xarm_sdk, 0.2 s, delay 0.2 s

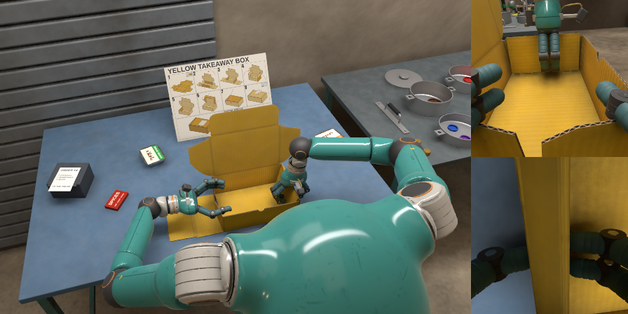R 454 -115 9, 1 11 -99, 4 99 11, 24, tips 0 -20 128, 12 21 129, -12 21 129. L 459 112 94, -3 -100 -6, -99 4 -11, 79, tips 0 49 145, 12 -47 147, -12 -47 146. Base. Camera -356 267 1029, 71 -18 -68, -27 -96 -3
right.set_servo_cartesian([454.1, -114.9, 8.9, 173.9, 0.2, 177.9])
right.set_gripper_position(159)
right.move_thumb(0.0, -19.6, 127.8)
right.move_index(11.5, 21.1, 129.0)
right.move_middle(-11.5, 21.1, 129.2)
left.set_servo_cartesian([459.4, 111.6, 94.5, -117.5, -82.8, -154.3])
left.set_gripper_position(531)
left.move_thumb(0.0, 48.7, 145.2)
left.move_index(11.5, -47.4, 146.6)
left.move_middle(-11.5, -47.0, 146.4)
base.move(0.0, 0.0, 0.0)

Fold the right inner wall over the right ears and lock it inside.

right.set_servo_cartesian([454.4, -107.6, 18.4, 166.3, -0.1, 177.9])
right.set_gripper_position(272)
right.move_thumb(0.0, -26.1, 129.6)
right.move_index(11.5, 31.6, 130.6)
right.move_middle(-11.5, 31.1, 130.8)
left.set_servo_cartesian([458.6, 112.3, 87.2, -116.2, -82.7, -155.7])
left.set_gripper_position(537)
left.move_thumb(0.0, 49.2, 145.1)
left.move_middle(-11.5, -47.3, 146.3)
